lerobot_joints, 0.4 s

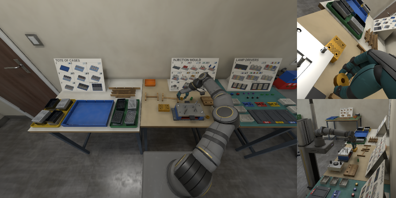R joints -130 -69 -116 56 -21 82 -92, 549 -105 95, 0 -1 -100, 10 100 -1, 19, tips 12 22 104, 20 55 106, 5 54 105. Torso joints 554. Base. Head 0 48. Camera 19 158 675, 67 0 -74, 0 -100 0
{"j1.pos": -129.8, "j2.pos": -68.5, "j3.pos": -116.3, "j4.pos": 55.6, "j5.pos": -20.5, "j6.pos": 81.8, "j7.pos": -91.6, "grip.pos": 24, "thumb_x.pos": 12.2, "thumb_y.pos": 22.4, "thumb_z.pos": 104.2, "index_x.pos": 20.0, "index_y.pos": 54.5, "index_z.pos": 105.6, "middle_x.pos": 4.8, "middle_y.pos": 53.6, "middle_z.pos": 105.0, "t1.pos": 554.2, "forward.pos": 0.0, "left.pos": 0.0, "turn_left.pos": 0.0, "pan.pos": 0.0, "tilt.pos": 48.0}

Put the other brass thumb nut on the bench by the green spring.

{"j1.pos": -124.7, "j2.pos": -58.9, "j3.pos": -126.1, "j4.pos": 73.7, "j5.pos": -18.2, "j6.pos": 42.0, "j7.pos": -49.8, "grip.pos": 5, "thumb_x.pos": 14.5, "thumb_y.pos": 41.9, "thumb_z.pos": 97.5, "index_x.pos": 18.2, "index_y.pos": 43.0, "index_z.pos": 102.0, "middle_x.pos": 4.6, "middle_y.pos": 46.4, "middle_z.pos": 101.9, "t1.pos": 553.7, "forward.pos": -0.1, "left.pos": 0.1, "turn_left.pos": 0.0, "pan.pos": 0.1, "tilt.pos": 48.1}
